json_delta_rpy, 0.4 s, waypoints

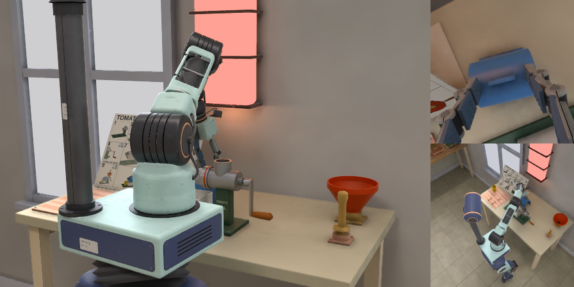R 675 312 133, 34 -4 -94, -10 -100 0, 64. Base. Camera -815 -682 573, 82 54 -20, 55 -84 -1

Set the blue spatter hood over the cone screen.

{"arm": {"grip": 0.23}, "base": {"forward": 0.0, "left": 0.3, "turn_left": 0.1}}
